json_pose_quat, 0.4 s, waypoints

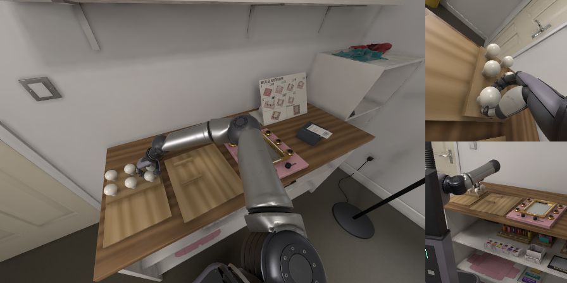R 565 -71 70, 0 0 -100, 68 73 0, 41, tips 13 12 105, 20 65 105, 5 65 105, -8 34 55. Base. Head -40 43. Camera 114 -55 600, 56 -47 -68, -64 -76 0
{"arm": {"position": [0.565, -0.071, 0.070], "rotation": [0.001, -0.368, -0.930, -0.001], "gripper": 0.041, "thumb": [0.013, 0.012, 0.105], "index": [0.020, 0.065, 0.105], "middle": [0.005, 0.065, 0.105], "ring": [-0.008, 0.034, 0.055]}, "base": [0.000, 0.000, 0.000], "head": [-0.700, 0.749]}

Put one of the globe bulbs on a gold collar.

{"arm": {"position": [0.565, -0.071, 0.076], "rotation": [0.001, -0.368, -0.930, 0.000], "gripper": 0.024, "thumb": [0.014, 0.030, 0.101], "index": [0.019, 0.054, 0.103], "middle": [0.005, 0.056, 0.103], "ring": [-0.008, 0.034, 0.052]}}
